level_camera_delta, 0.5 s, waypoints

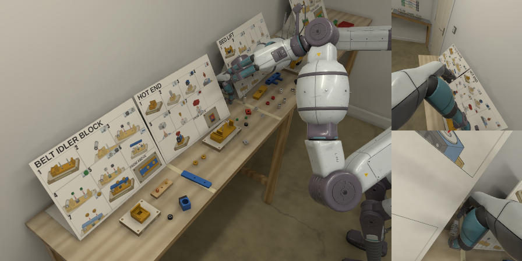R 143 988 1393, 12 99 8, -56 0 83, 38, tips 21 18 153, 21 98 155, 9 54 93. L 174 593 1030, -39 61 68, 77 -19 61, 119, tips 21 13 152, 30 -130 154, 6 -130 154. Base. Camera 1017, 0 65 76, 100 0 0

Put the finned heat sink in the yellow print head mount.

R500507500500499500497t500503500i500497500m500500500
